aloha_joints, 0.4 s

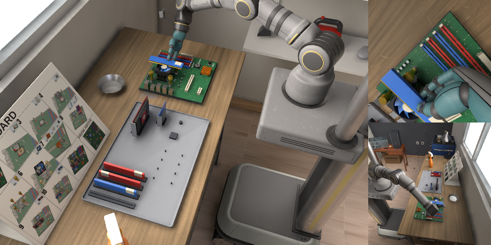R joints 22 70 -7 52 40 80 50, 559 -83 75, 1 96 -28, 0 -28 -96, 7, tips 13 29 105, 20 49 106, 5 49 106. Torso joints 583. Base. Camera 205 906 926, 18 -63 -76, -95 -31 3
[0.389, 1.223, -0.126, 0.901, 0.703, 1.399, 0.868, 0.09, 0.013, 0.029, 0.105, 0.020, 0.049, 0.106, 0.005, 0.049, 0.106, 0.583, 0.000, 0.000, 0.000]

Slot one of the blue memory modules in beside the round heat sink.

[0.389, 1.222, -0.126, 0.902, 0.703, 1.397, 0.868, 0.00, 0.013, 0.037, 0.102, 0.019, 0.043, 0.104, 0.005, 0.045, 0.104, 0.583, 0.000, 0.000, 0.000]
